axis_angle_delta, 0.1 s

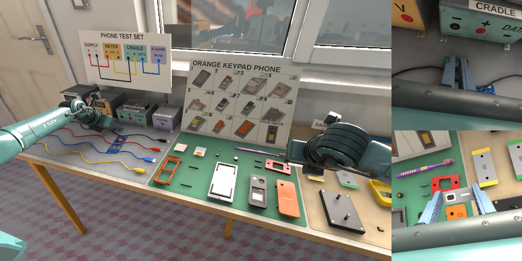R 553 -143 807, 63 0 -78, 0 -100 0, 53. L 633 545 739, 67 -6 -74, -8 -100 0, 8. Base. Head 17 35. Camera 113 26 1169, 79 24 -57, 29 -96 0

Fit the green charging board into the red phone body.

right position: 0.0 0.0 0.0; gripper: 4.3
left position: 0.0 -0.1 2.8; rotation: 0.21 0.90 0.38 0.2; gripper: 0.0
base: 0.0 0.0 0.0
head: -0.1 0.0
